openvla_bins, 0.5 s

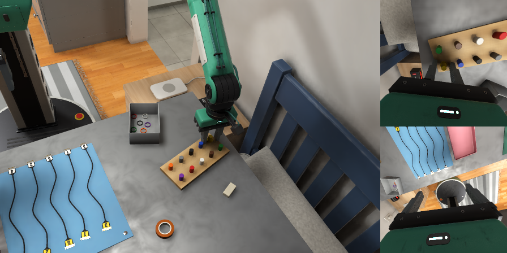R -437 -79 689, -11 64 76, -94 19 -29, 110. L 62 35 1016, -11 63 77, -93 20 -29, 33. Camera 819, 10 -64 -77

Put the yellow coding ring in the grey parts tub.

128 128 128 128 128 128 255 128 125 124 128 126 128 32
